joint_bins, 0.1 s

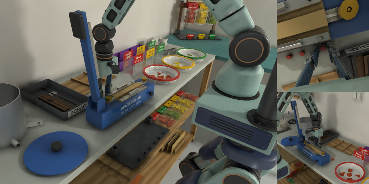R joints -13 41 2 108 -3 31 20, 488 122 807, 0 0 -100, 4 100 0, 28. Torso joints 344. Base. Camera -65 735 1307, 47 -74 -49, -82 -57 7

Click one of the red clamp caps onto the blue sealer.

128 128 128 128 128 128 128 17 128 128 128 128
